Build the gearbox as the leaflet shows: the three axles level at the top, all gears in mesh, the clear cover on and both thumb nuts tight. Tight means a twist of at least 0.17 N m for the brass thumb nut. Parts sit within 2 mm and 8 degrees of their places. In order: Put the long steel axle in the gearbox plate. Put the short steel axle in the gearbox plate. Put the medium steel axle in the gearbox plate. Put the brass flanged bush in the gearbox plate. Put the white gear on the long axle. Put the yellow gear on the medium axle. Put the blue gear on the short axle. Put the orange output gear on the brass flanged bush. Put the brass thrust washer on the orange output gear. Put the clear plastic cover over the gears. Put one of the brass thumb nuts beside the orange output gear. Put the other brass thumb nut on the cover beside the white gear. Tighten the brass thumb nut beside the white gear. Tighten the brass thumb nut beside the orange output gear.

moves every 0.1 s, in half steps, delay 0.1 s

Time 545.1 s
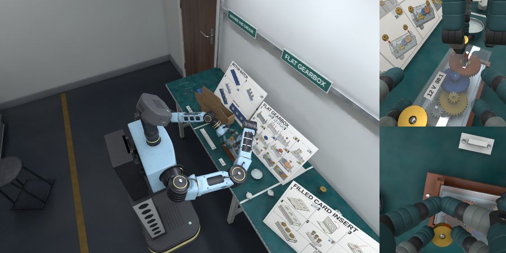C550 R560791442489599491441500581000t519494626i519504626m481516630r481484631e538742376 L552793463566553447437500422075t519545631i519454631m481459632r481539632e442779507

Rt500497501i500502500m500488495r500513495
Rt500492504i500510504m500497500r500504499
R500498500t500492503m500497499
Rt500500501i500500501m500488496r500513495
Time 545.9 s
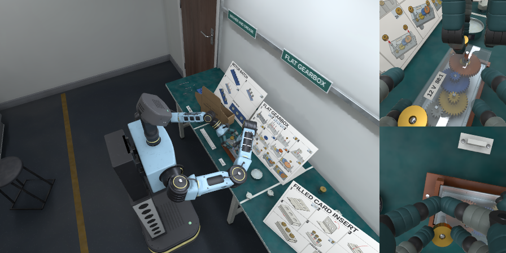C550 R560791443489599492442500581000t519494627i519504625m481516630r481484631e538742376 L552793463566553447437500422075t519545631i519454631m481459632r481539632e442779507

R501498502500514500500t500503499i500494497m500480491r500521491
Rt500497502i500504502m500489496r500512496
Rt500491503i500511504m500497499r500504499
hold
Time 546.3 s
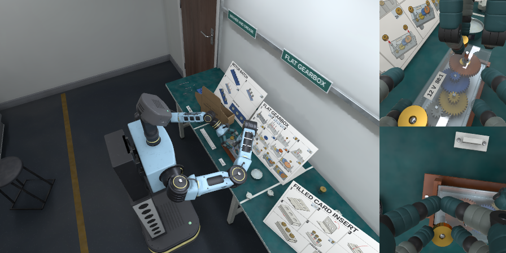C550 R560791443488599492447500584000t519492628i519506626m481517631r481483631e537742376 L552793463566553447437500422075t519545631i519454631m481459632r481539632e442779507

Rt500500499i500500499m500488495r500513495
Rt500514494i500481490m500473487r500527487
Rt500523487i500468479m500462476r500539475
Rt500518490i500474483r500538476
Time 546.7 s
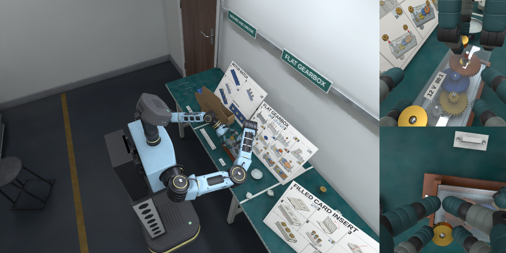C550 R560791443488599492447500585000t519493627i519504625m481517631r481483631e537742376 L552793463566553447437500422075t519545631i519454631m481459632r481539632e442779507

Rt500512494i500483489m500467481r500533481
Rt500505497i500492495m500476488r500525488
R501498502501506497500t500499501i500501500m500485494r500516494
R499498503501514497500t500493503i500510504m500494498r500506498
R499498503501516497500t500492504i500512505m500496499r500504499
Rt500496502i500506503m500493498r500508498
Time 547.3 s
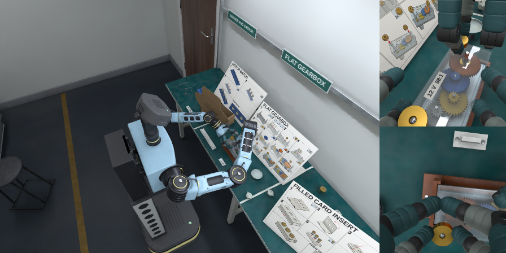C550 R560791443488599493449500586000t519491628i519506626m481517631r481483631e537742376 L552793463566553447437500422075t519545631i519454631m481459632r481539632e442779507

R499500498500506500500t500510495i500487493m500477490r500524489
Rt500521488i500471481m500465479r500536478
Rt500521488i500470480m500462476r500539475
Rt500513493i500480487m500464478r500536478
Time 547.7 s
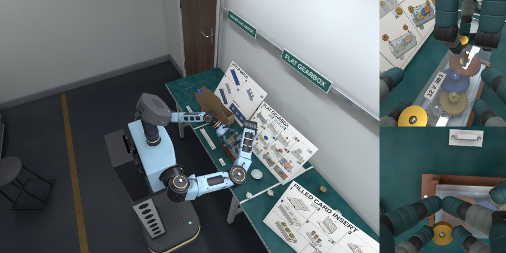C550 R560791443488599493453500588000t519494626i519504624m481516631r481483631e538743376 L552793463566553447437500422075t519545631i519454631m481459632r481539632e442779507

R499498498t500507496i500488493m500472485r500528485
Rt500501500i500497499m500481492r500520492
Rt500495503i500506503m500490497r500510497
Rt500491504i500512505m500496499r500504499
R497498499500502500500
R497500499500510500500t500503498i500496498m500484493r500516493
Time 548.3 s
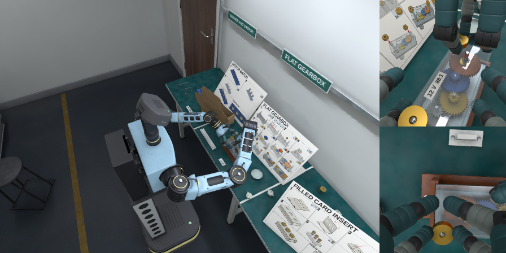C550 R560791443488599493454500589011t519486630i519512629m481518631r481482631e537743376 L552793463566553447437500422075t519545631i519454631m481459632r481539632e442779507

R498500501500514500500t500516491i500478487m500470484r500530484
Rt500523487i500468479m500462476r500539476
R497498499t500517491i500476484r500538476
Rt500510495i500484491m500468482r500532482
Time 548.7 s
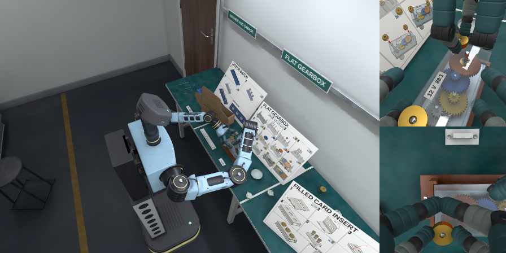C550 R560791444487599494459500591000t519493626i519503624m481516630r481484631e537743376 L552793463566553447437500422075t519545631i519454631m481459632r481539632e442779507

Rt500504499i500493497m500476489r500524489
Rt500498501i500502501m500485494r500515494
Rt500492503i500511504m500495498r500505498
Rt500492503i500512504m500496499r500504499
Rt500497501i500504502m500491497r500509497
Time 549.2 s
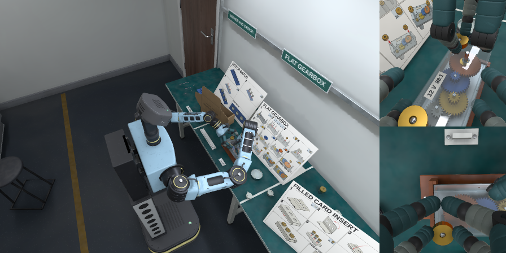C550 R560791444487599494459500591004t519489628i519509627m481518631r481483631e537743376 L552793463566553447437500422075t519545631i519454631m481459632r481539632e442779507

Rt500511495i500485493m500476489r500524489
R497498499500502500500t500522488i500470481m500463478r500537478
R497498499500508500500t500520489i500471481m500462476r500538476
R498498501500514500500t500512494i500481488m500465480r500534480
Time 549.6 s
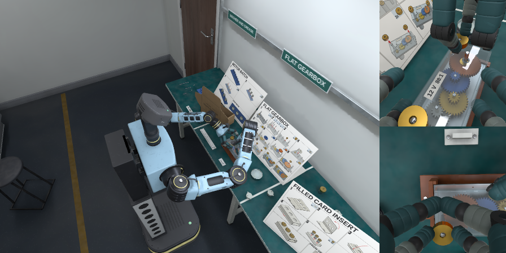C550 R560791444487599494460500591000t519494626i519504625m481517630r481484631e537743376 L552793463566553447437500422075t519545631i519454631m481459632r481539632e442779507

R498498501500514500500t500506498i500490495m500474487r500526487
Rt500500501i500499500m500482493r500518493
R497498499t500494503i500508503m500492497r500508497
Rt500491503i500512504m500496499r500504499
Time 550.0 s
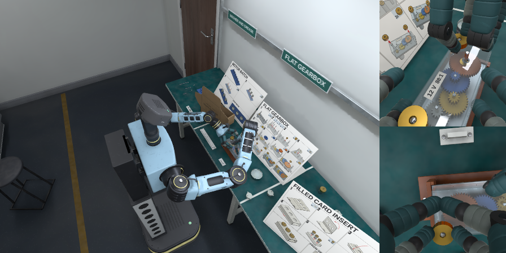C550 R560791444487599495465500594000t519492627i519505625m481517631r481483631e537743376 L552793463566553447437500422075t519545631i519454631m481459632r481539632e442779507

Rt500493503m500496499
Rt500506497i500493496m500482492r500518492
Rt500519491i500475486m500468483r500532483
Rt500523487i500468480m500462476r500538476
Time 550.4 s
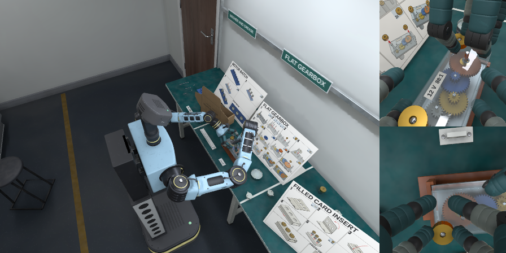C550 R560791444487599495466500594004t519489628i519509627m481517631r481483631e537743376 L552793463566553447437500422075t519545631i519454631m481459632r481539632e442779507

Rt500515491i500477485
Rt500508495i500487492m500470484r500530484
Rt500502499i500496498m500479491r500521491
Rt500496502i500505503m500488496r500512496
Rt500491504i500513505m500497499r500504499
Rr500504499
Rt500501500i500499500m500486495r500514495
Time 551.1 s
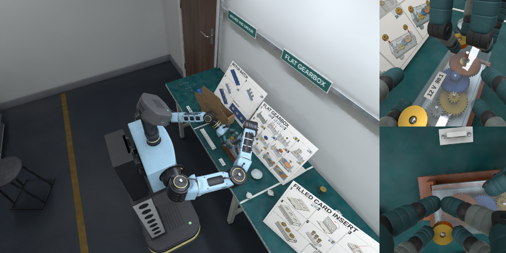C550 R560791444487599495466500594002t519489628i519508627m481517631r481483631e537743376 L552793463566553447437500422075t519545631i519454631m481459632r481539632e442779507

Rt500515493i500479489m500472486r500528486
Rt500524487i500468479m500462476r500538476
Rt500518489i500474482
Rt500512493i500483489m500466480r500534480
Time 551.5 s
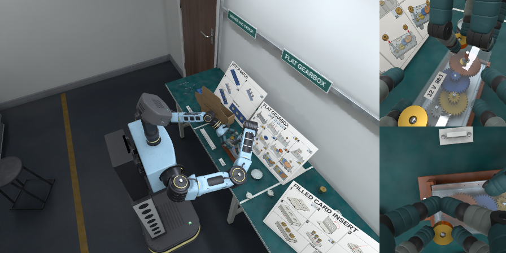C550 R560791444487599495466500594000t519493627i519504625m481516630r481484631e537743376 L552793463566553447437500422075t519545631i519454631m481459632r481539632e442779507

Rt500506497i500492495m500475487r500526487
Rt500499500i500501500m500483493r500517493
Rt500493503i500509504m500493498r500507498
Rt500491504i500512505m500496499r500504499
Rt500493503m500496499
Rt500505498i500494497m500483493r500517493
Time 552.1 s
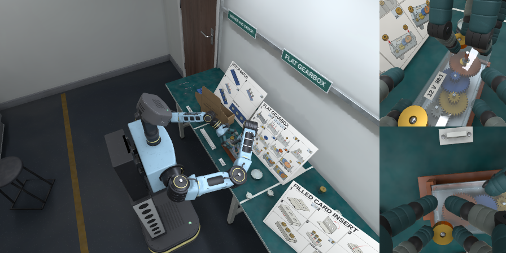C550 R560791444487599495466500594010t519486630i519512628m481518631r481483631e537743376 L552793463566553447437500422075t519545631i519454631m481459632r481539632e442779507

R497500497502496499500t500507497i500492497m500485494r500515494
R497498497502490499500t500500499i500499500m500493498r500507497
R500498494500462500500t500489503i500512504m500502500r500498500
R503498489500424500500t500487503i500515504m500504500r500496500
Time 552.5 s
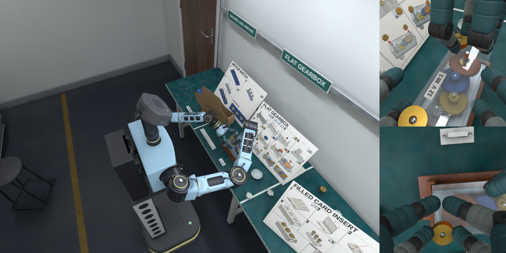C550 R560791444487599495463500593004t519489628i519509627m481517631r481483631e537743376 L552793463566553447437500422075t519545631i519454631m481459632r481539632e442779507

R505498488500416500500i500511503m500504500r500496500
R503498491500438500500t500497501m500503500r500497500
Rm500501500r500499500
hold
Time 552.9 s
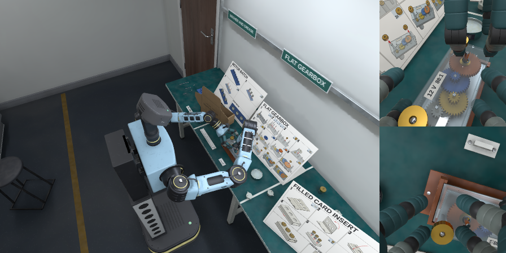C550 R561791442490599490431500572027t519478631i519521631m481522631r481478631e537742376 L552793463566553447437500422075t519545631i519454631m481459632r481539632e442779507

Rt500501500i500499500
hold
Rt500502500m500499500r500501500
Rt500505500i500491500m500490500r500505500
Rt500505500i500496500
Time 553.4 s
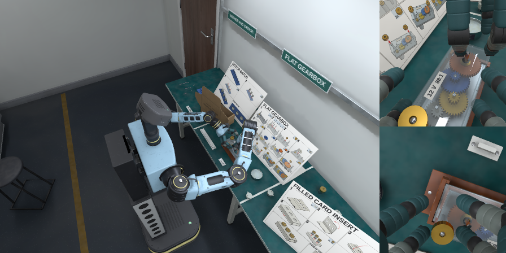C550 R561791442490599490429500571026t519479631i519521631m481521631r481478631e537742377 L552793463566553447437500422075t519545631i519454631m481459632r481539632e442779507

R497500499t500505500i500496500m500495500r500505500
R497500499499502498500t500505500i500496501m500501500r500500499
Rt500504498i500494498m500492497r500507497
Rt500511495i500482492m500479491r500520492
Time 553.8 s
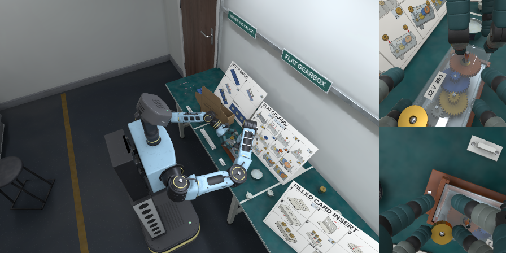C550 R561790442490599490430500571014t519485631i519515631m481518632r481480632e537742377 L552793463566553447437500422075t519545631i519454631m481459632r481539632e442779507

Rt500518490i500472483m500466482r500533483
Rt500520488i500470479m500461475r500538477
Rt500513493i500480487m500465479r500535481
Rt500506497i500489494m500473487r500527488
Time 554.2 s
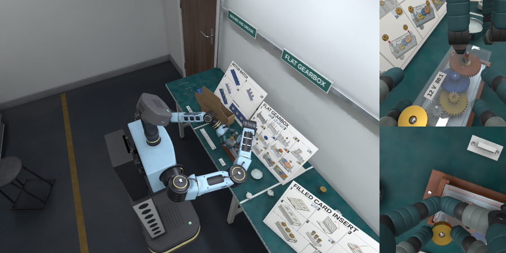C550 R561791442491599490430501571000t519493627i519504626m481515631r481482631e537742377 L552793463566553447437500422075t519545631i519454631m481459632r481539632e442779507

Rt500499500i500498499m500482493r500517494
Rt500493503i500508503m500492498r500507498
Rt500492502i500510503m500494498r500505498
Rt500495502i500508502m500492497r500507498
R497500499500506500500t500508496i500489494m500477489r500523490
R496500499500516500500t500520490i500473483m500464478r500536480
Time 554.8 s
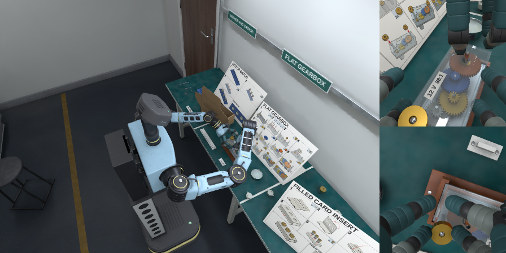C550 R561791442491599490430501571010t519486630i519512629m481516631r481481631e537742377 L552793463566553447437500422075t519545631i519454631m481459632r481539632e442779507

R496500499500524500500t500521488i500470480m500461474r500539476
R496498501500530500500t500513493i500480487m500463477r500537479e500494500
R497498503500532500500t500507497i500489494m500471485r500528486
R499498503502532499500t500501500i500498499m500480491r500519492
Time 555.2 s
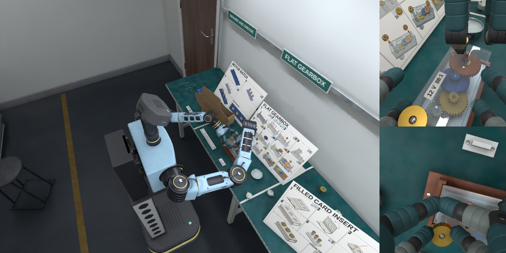C550 R560791442489599491437501578000t519493626i519503625m481515631r481483631e537742376 L552793463566553447437500422075t519545631i519454631m481459632r481539632e442779507

R499498504502532499500t500494502i500507503m500490496r500509497
R499498504502534499500t500491503i500512504m500495498r500504499
R499498504500534500500m500494498
R499500503500534500500t500504498i500495497m500481492r500517493
